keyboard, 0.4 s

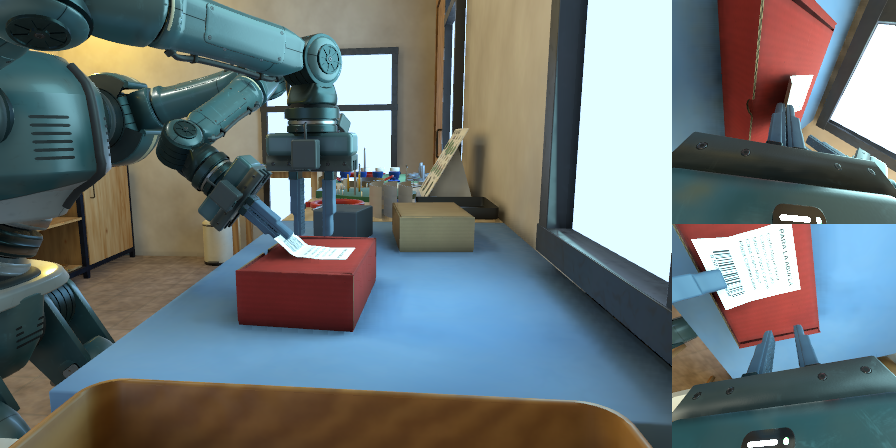R -31 119 670, 0 100 0, 98 0 -20, 28. L -83 148 763, 75 65 -16, 63 -76 -14, 0. Base. Camera 250, 0 17 99, 100 1 0

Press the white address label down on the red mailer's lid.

R> d13 f34 w72
